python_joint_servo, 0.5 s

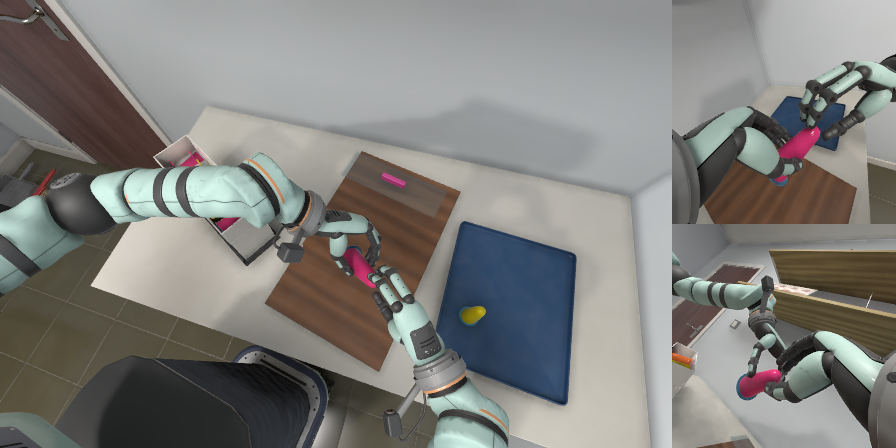R joints 1 25 16 121 117 -63 -26, 416 -223 311, 46 72 -53, 45 33 83, 27, tips 13 20 105, 18 59 105, 3 60 105. L joints 73 13 -53 83 84 -72 71, 444 -184 292, -35 -40 -85, -81 58 6, 24, tips 13 -20 104, 18 -56 105, 3 -57 105. Torso joints 322. Base. Camera 304 -234 760, 36 22 -91, 43 -90 -5
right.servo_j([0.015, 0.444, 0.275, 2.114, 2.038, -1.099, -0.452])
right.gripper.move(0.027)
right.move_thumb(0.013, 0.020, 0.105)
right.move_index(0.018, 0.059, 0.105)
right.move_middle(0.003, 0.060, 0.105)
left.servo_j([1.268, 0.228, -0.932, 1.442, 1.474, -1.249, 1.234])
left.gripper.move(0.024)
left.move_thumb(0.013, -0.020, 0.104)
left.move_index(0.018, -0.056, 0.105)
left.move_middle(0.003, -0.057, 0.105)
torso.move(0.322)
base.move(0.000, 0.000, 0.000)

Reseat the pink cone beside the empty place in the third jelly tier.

right.servo_j([0.035, 0.404, 0.233, 2.089, 1.986, -1.088, -0.475])
right.move_thumb(0.013, 0.020, 0.104)
right.move_middle(0.003, 0.059, 0.105)
left.gripper.move(0.009)
left.move_thumb(0.014, -0.032, 0.102)
left.move_index(0.017, -0.049, 0.103)
left.move_middle(0.003, -0.055, 0.104)
